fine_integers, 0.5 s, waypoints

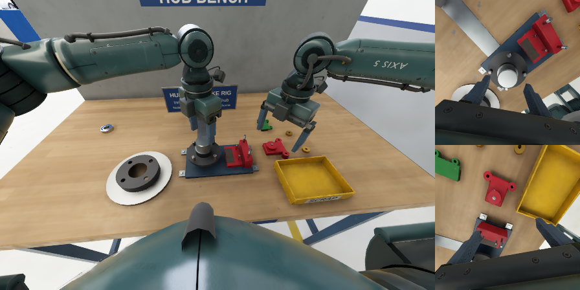R 407 -208 126, -1 4 -100, -81 -58 -1, 110. L 428 9 136, -1 1 -100, -81 -59 0, 68. Base. Head -5 46. Camera 110 -8 412, 69 -6 -72, -9 -100 0
40692,-20825,12565,-27685,14207,399,10979,42847,853,13624,-27974,14231,138,6843,0,0,0,-886,8030

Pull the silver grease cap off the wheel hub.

40619,-25239,9198,-27918,14324,-58,10979,42843,858,13324,-27988,14252,69,6843,50,-40,-6,-892,8027
